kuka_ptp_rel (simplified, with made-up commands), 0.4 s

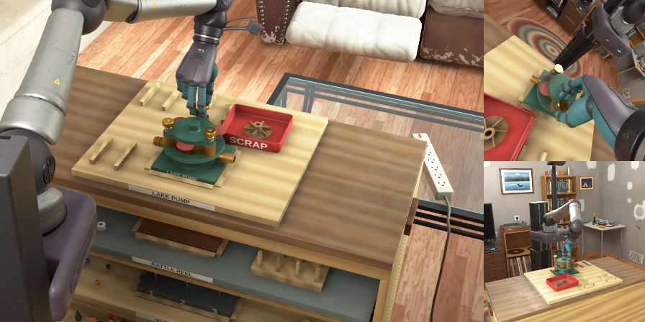R joints 5 68 -50 50 33 106 153, 563 -248 135, 9 -2 -100, -96 27 -9, 30, tips 15 25 124, 24 69 125, 6 70 125, -10 40 66, -22 39 59. Torso joints 787. Camera -941 -430 1107, 80 5 -60, 9 -100 3

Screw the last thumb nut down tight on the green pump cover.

PTP_REL {A1 -12.05, A2 -8.41, A3 0.27, A4 19.56, A5 -16.69, A6 -29.29, A7 -40.09}
